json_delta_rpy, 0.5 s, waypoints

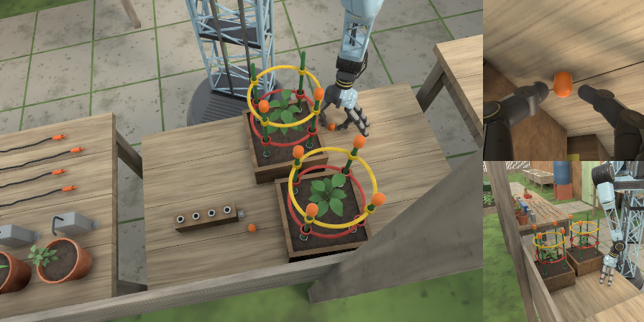R 199 521 34, 34 0 -94, -2 100 -1, 38, tips 0 -32 175, 30 124 157, 0 29 178, -30 125 157. Base. Camera 903 534 1158, -36 -24 -90, -35 93 -11

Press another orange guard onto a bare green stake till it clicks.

{"arm": {"position": {"x": 0.9, "y": -0.1, "z": -7.3}, "rotation": {"roll": 0.2, "pitch": 0.0, "yaw": 0.1}, "grip": 0.12, "thumb": {"thumb_x": 0.0, "thumb_y": 9.6, "thumb_z": 0.4}, "index": {"index_x": 0.0, "index_y": -0.2, "index_z": 0.2}, "middle": {"middle_x": 0.0, "middle_y": -10.5, "middle_z": 0.0}, "ring": {"ring_x": 0.0, "ring_y": 0.1, "ring_z": -0.1}}, "base": {"forward": 0.3, "left": 0.0, "turn_left": 0.0}}
